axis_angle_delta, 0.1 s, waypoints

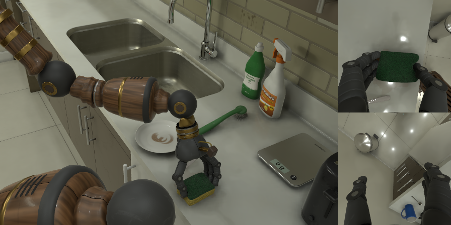R 698 -237 1115, 0 0 -100, 0 100 0, 126, tips 0 -75 145, 23 74 147, 0 74 147, -23 74 147. L 710 225 929, 31 -26 -91, -64 -76 0, 76, tips 0 52 145, 23 -40 147, 0 -42 147, -23 -42 147. Camera 783 -490 1680, -18 79 -58, 97 25 4

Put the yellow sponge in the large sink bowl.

right position: 0.1 0.0 0.0
left position: 2.4 2.3 -0.1; rotation: -0.14 -0.19 0.97 0.8; gripper: 6.1; thumb: 0.0 -0.5 0.0; index: 0.0 0.2 0.0; middle: 0.0 0.4 0.0; ring: 0.0 0.3 0.0
